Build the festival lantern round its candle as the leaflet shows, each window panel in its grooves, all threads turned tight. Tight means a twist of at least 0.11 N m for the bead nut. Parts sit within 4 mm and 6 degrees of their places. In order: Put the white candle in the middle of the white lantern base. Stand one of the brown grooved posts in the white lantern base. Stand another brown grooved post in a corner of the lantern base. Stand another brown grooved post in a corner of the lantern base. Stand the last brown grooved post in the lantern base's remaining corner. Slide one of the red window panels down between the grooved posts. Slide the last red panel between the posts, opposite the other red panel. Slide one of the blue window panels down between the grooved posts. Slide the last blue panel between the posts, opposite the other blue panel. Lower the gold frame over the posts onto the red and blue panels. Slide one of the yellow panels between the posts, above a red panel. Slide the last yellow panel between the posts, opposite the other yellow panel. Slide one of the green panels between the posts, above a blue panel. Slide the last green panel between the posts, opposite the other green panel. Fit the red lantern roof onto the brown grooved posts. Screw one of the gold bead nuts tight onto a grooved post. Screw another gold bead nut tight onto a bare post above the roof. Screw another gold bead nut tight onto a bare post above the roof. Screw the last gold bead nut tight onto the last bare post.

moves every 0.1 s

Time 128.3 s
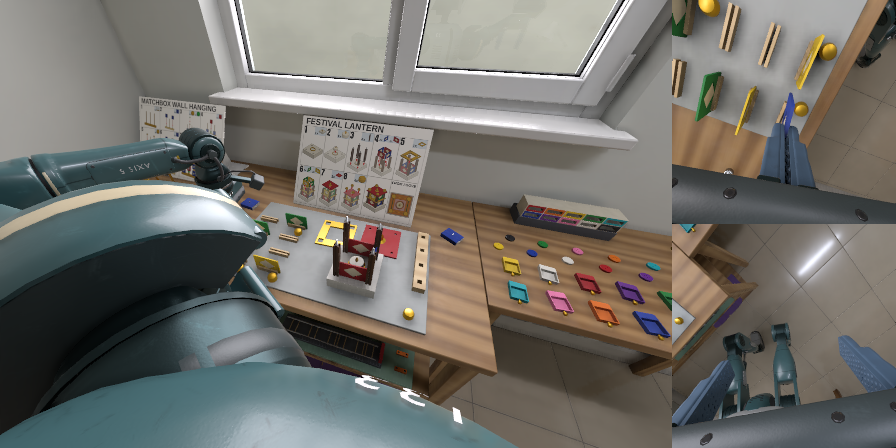C541 R593541246500600501567500426110e600499172 L434605357501600501484501401002e388542297 E548542

L552466495499468500500e511503533
L556466494500465500500
L557466494500464500500
L557467494499464500500
L557469494500464499500
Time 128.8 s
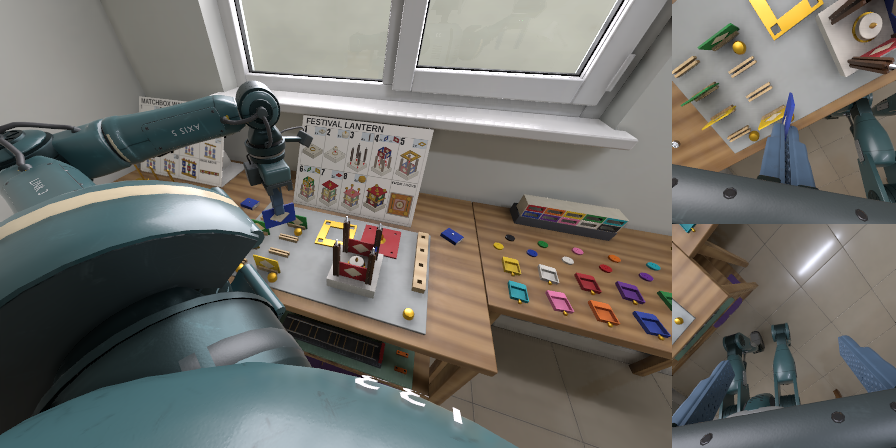C541 R593541246500600501567500426110e600499172 L464586354500600500547500412002e398541320 E548542

L557472494500464499500
L557479495500464500500
L555487495500464500500
L546498495500470499500
L535507496500477499500
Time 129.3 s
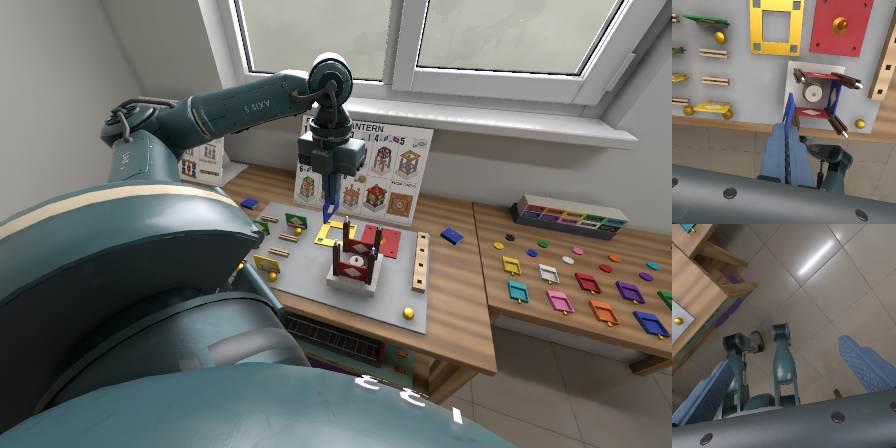C541 R593541246500600501567500426110e600499172 L494576351500600501590500457002e422541342 E548542

L520517498500486499500
L509523499500494500500
L502516500
L500505500
hold
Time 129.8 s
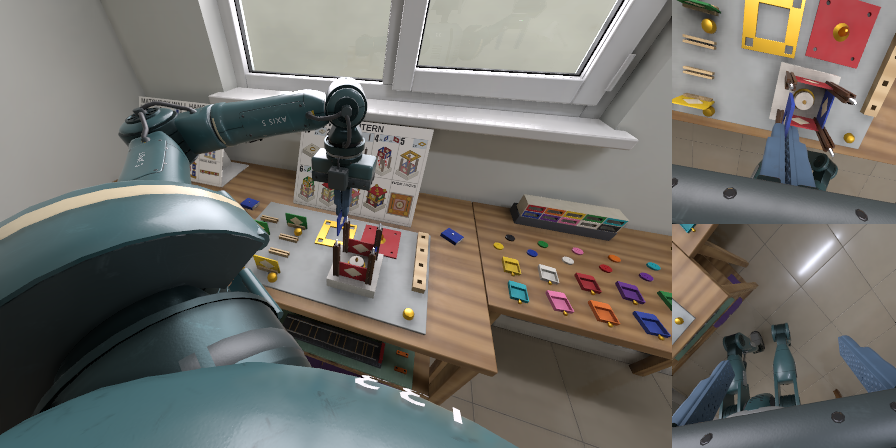C541 R593541246500600501567500426110e600499172 L500584350500600500595500469002e426542344 E548542

L500500500
hold
L500502500
L500505500
L500506500
L500505500
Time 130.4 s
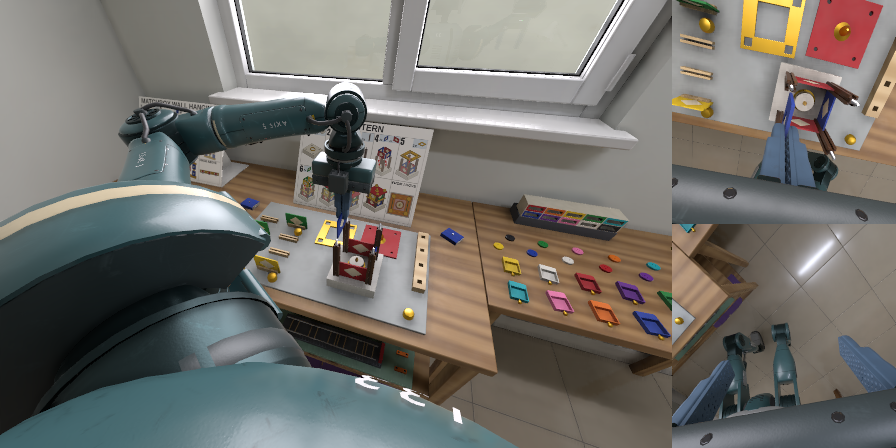C541 R593541246500600501567500426110e600499172 L500586350500600500595500469002e426542344 E548542

L499505499
L499505499
L500505500
L500505500
L500506500
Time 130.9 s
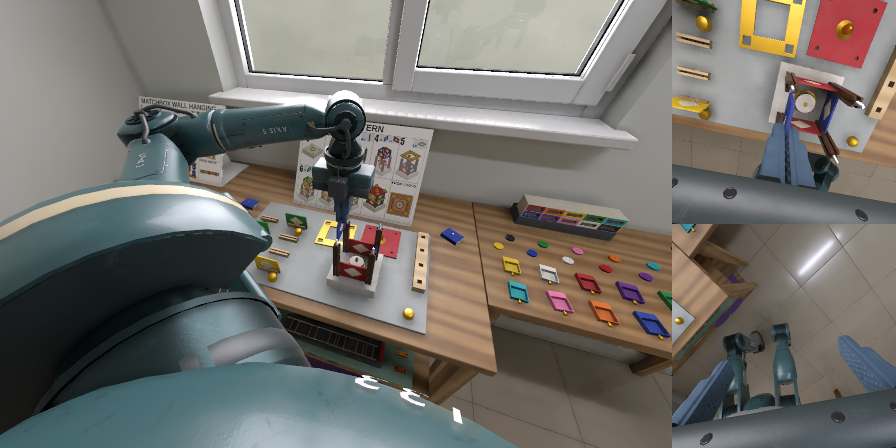C541 R593541246500600501567500426110e600499172 L499589350500600500595500469002e425543344 E548542

L500505500
L500503500
hold
hold
hold
L500506500
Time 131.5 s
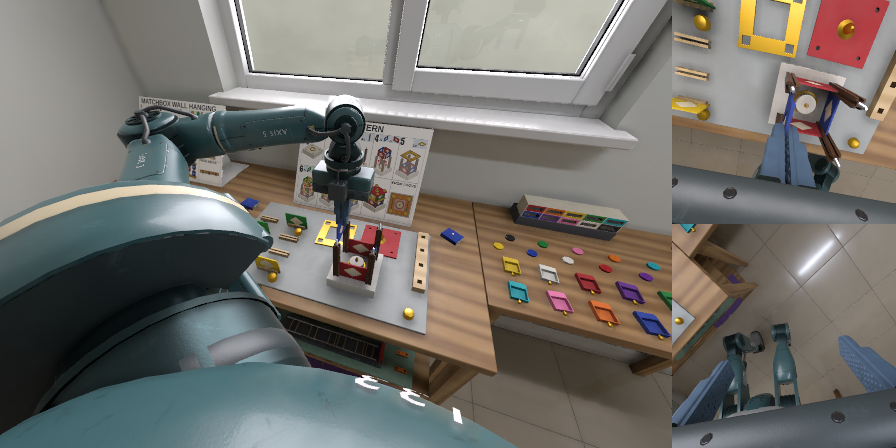C541 R593541246500600501567500426110e600499172 L499590350500600501595500469002e425543344 E548542

L500513500
L500524500
L501533501500500499500
L500538500e500503500
L500538500e502502501
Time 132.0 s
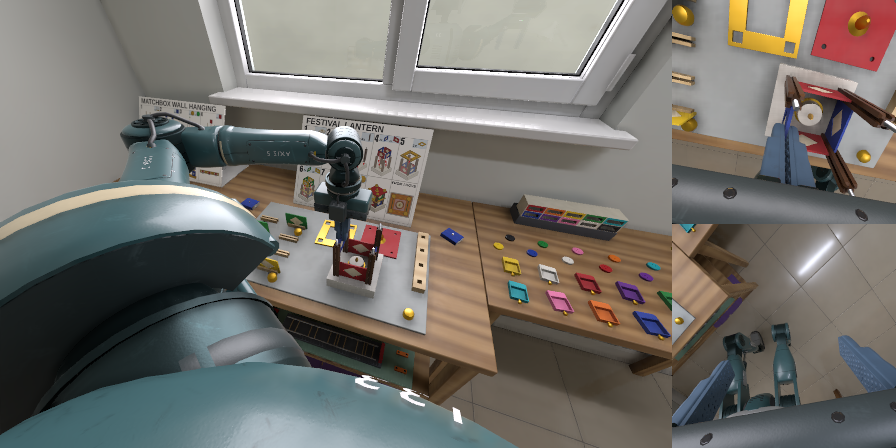C541 R593541246500600501567500426110e600499172 L500602350500600500595500469002e425545343 E548542

L501531500
L500523500
L500513500
L500506500
hold
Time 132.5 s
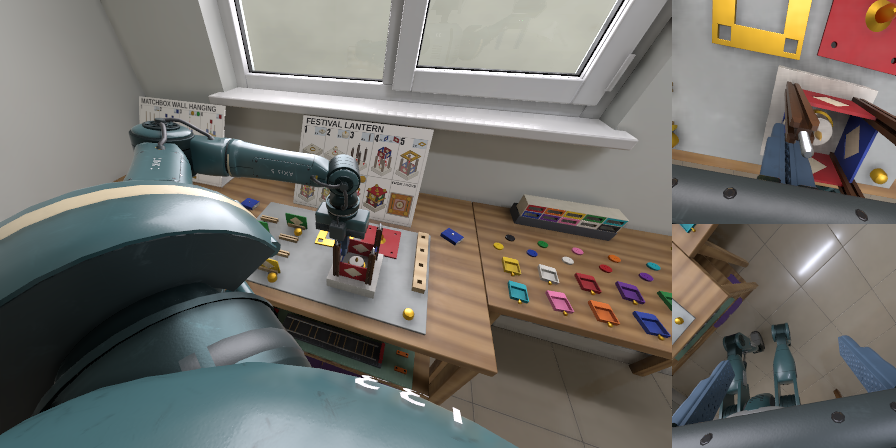C541 R593541246500600501567500426110e600499172 L500615350500600501595500469002e426546344 E548542

hold
L500502500
L500503500
hold
hold
L500500500
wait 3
L500500500500500500514
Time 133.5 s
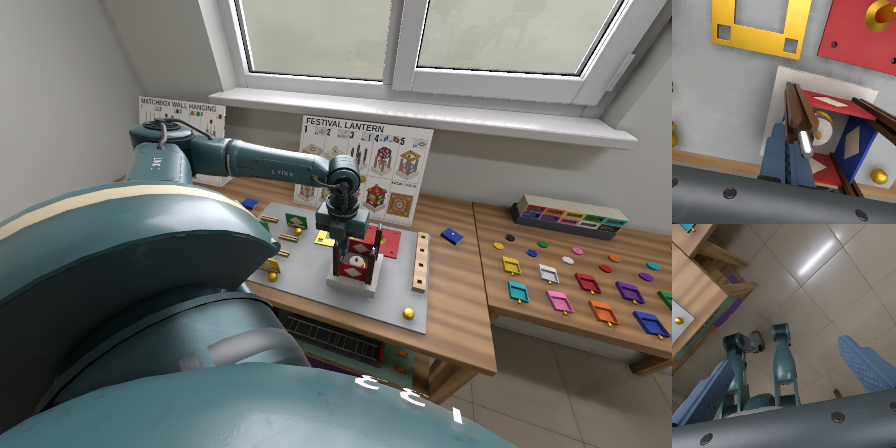C541 R593541246500600501567500426110e600499172 L500615350500600501595500469002e426546344 E548542

hold
hold
hold
hold
hold
L500493500
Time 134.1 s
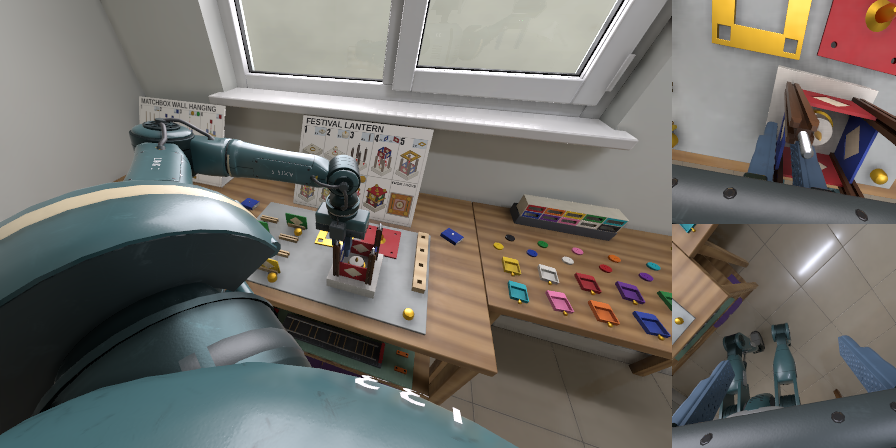C541 R593541246500600501567500426110e600499172 L500615350500600501595500469016e426546344 E548542

L500483500
L500466501500501500500
L499451503500505500500
L497446508500515500500
L496451514500527501526
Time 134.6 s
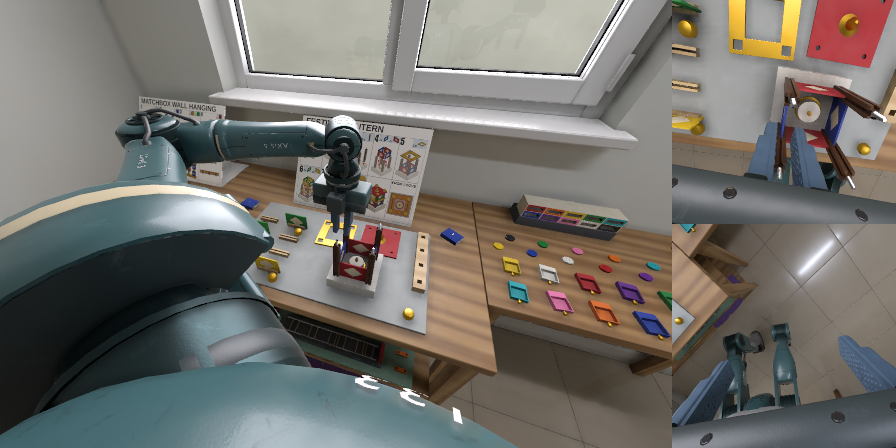C541 R593541246500600501567500426110e600499172 L499595352501600501591499459016e424543343 E548542

L495466521500539501500
L494482526500548500500
L493498528500552500500
L493511528500553500500
L493526526500550500500
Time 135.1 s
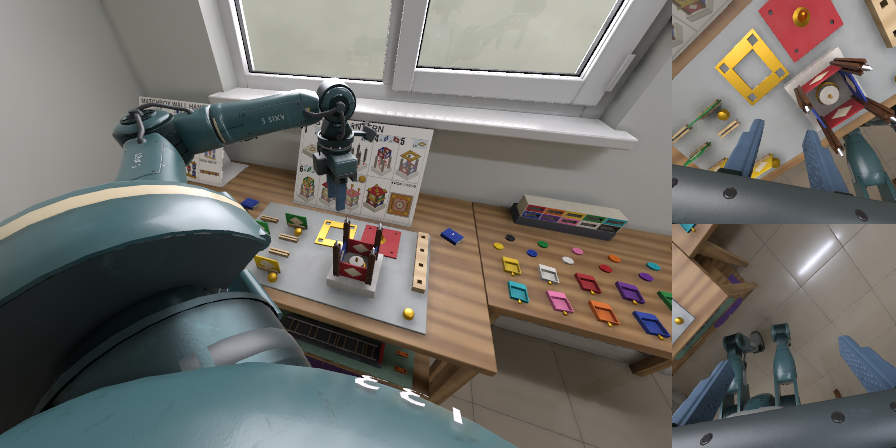C541 R593541246500600501567500426110e600499172 L496587365501600500526500404042e424543343 E548542

L494538523500545500500
L495546517501533500500
L497549510501520500500e502504502
L499548504500510500500
L500542501
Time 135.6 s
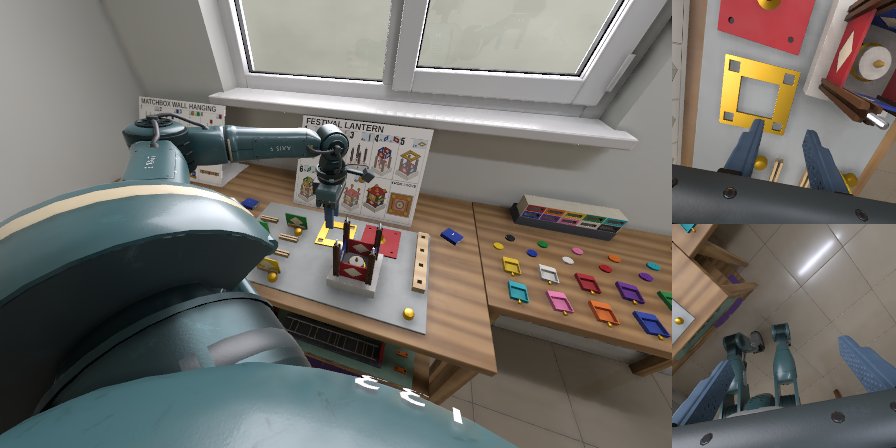C541 R593541246500600501567500426110e600499172 L493612373500600500474500404042e425546344 E548542

L500532499
L500519500
L500508500
hold
hold
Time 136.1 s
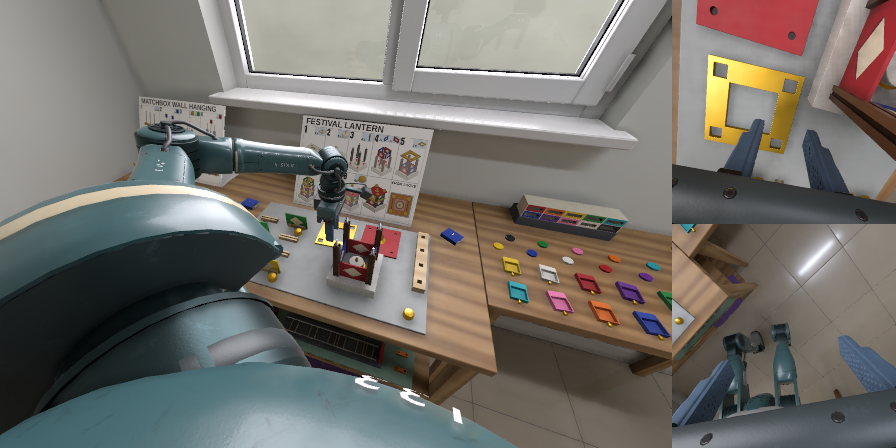C541 R593541246500600501567500426110e600499172 L493622373500600500473500404042e427548344 E548542

hold
L500502500
L501505501
L501512501
L501517500
L500520500
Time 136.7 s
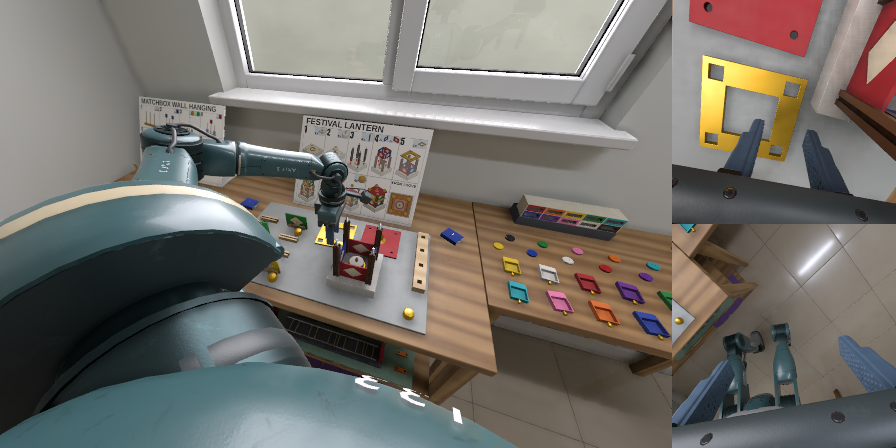C541 R593541246500600501567500426110e600499172 L494625374500600500474500404042e428549345 E548542

L500519500
L500513500
L500506500
hold
hold
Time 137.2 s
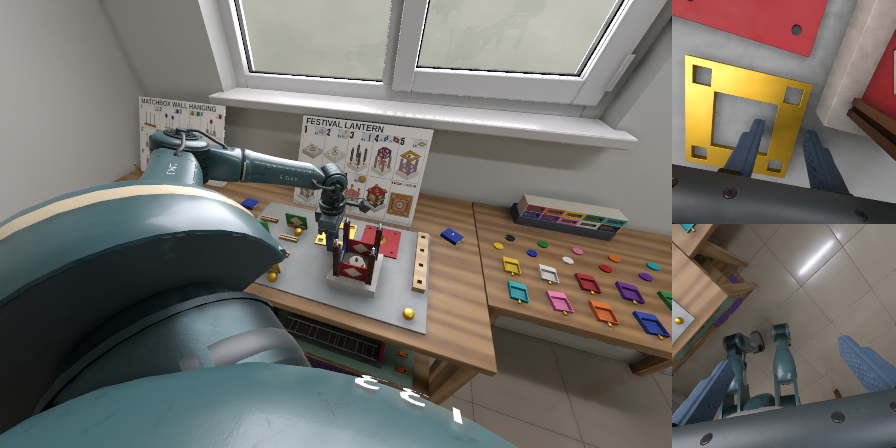C541 R593541246500600501567500426110e600499172 L493632374500600500474500404042e429551345 E548542

L500500500501500500460
L500501500501500500460
L500501500500500500460
hold
hold
